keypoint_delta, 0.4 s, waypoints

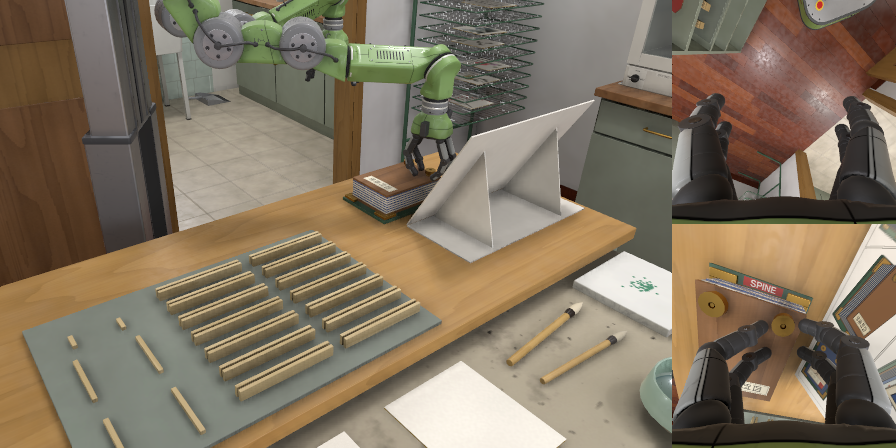R 233 566 1288, 0 100 0, 83 0 -55, 33, tips 18 -25 146, 18 24 146, -18 24 147, -18 -24 146. L -3 482 1803, 0 100 -1, -96 0 29, 126, tips 19 74 147, 18 -74 147, -18 -74 147, -18 74 147. Base. Camera 651, 1 49 87, 100 -2 0

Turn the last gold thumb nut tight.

R517500498497500451507499549t500500500i500500500m500499500r500500500 L500500500500500500500500500t500499500i500500500m500501500r500500500 B500500500
